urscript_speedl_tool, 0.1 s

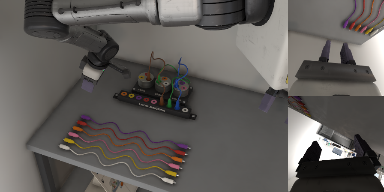R 398 844 863, -48 71 -52, 85 52 -6, 94. L -182 851 1019, -33 94 10, -29 0 -96, 31. Base. Camera 1827, 0 66 75, 100 0 0

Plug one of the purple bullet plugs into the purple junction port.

speedl(in_tool([0.000, 0.000, 0.000, 0.00, 0.00, 0.00]), a=5) # right
rq_move(0) # right
speedl(in_tool([0.052, 0.092, 0.147, 0.05, -1.02, 0.11]), a=5) # left
rq_move(171) # left
set_base([0.000, 0.000, 0.00])
